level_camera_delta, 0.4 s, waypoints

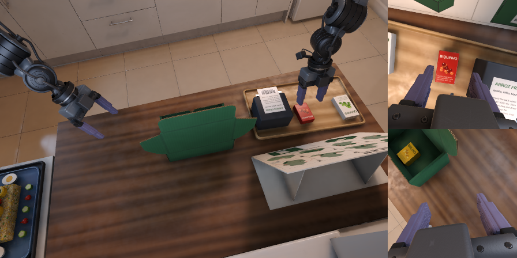R -314 592 361, 48 86 -16, -31 0 -95, 80. L 364 701 494, 5 95 -30, -98 0 -18, 63. Base. Camera 1594, -6 87 48, 100 7 0

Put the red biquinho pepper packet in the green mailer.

R499500500500500500500 L509526501500500500500 B500500500
